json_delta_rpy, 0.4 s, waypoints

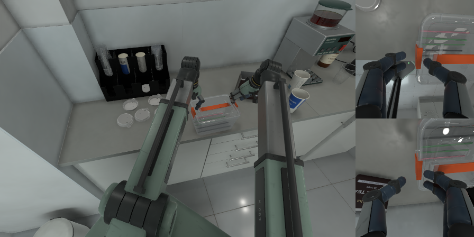R 716 118 155, 17 31 -94, -74 67 8, 33, tips 0 -26 145, 12 25 147, -12 25 147. L 533 285 151, 6 -6 -100, 72 -69 9, 33, tips 0 25 145, 12 -24 147, -12 -24 147. Camera 25 42 747, 54 34 -77, 54 -84 0

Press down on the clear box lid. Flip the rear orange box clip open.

{"right": {"position": {"x": 0.4, "y": 0.1, "z": -10.1}, "rotation": {"roll": 0.0, "pitch": -0.1, "yaw": 0.0}, "thumb": {"thumb_x": 0.0, "thumb_y": -0.3, "thumb_z": 0.1}, "index": {"index_x": 0.0, "index_y": 0.3, "index_z": 0.2}, "middle": {"middle_x": 0.0, "middle_y": 0.3, "middle_z": 0.2}}, "left": {"position": {"x": -0.7, "y": 0.3, "z": -9.5}, "rotation": {"roll": 0.1, "pitch": 0.0, "yaw": 0.0}, "thumb": {"thumb_x": 0.0, "thumb_y": 0.3, "thumb_z": 0.1}, "index": {"index_x": 0.0, "index_y": -0.3, "index_z": 0.2}, "middle": {"middle_x": 0.0, "middle_y": -0.3, "middle_z": 0.2}}}
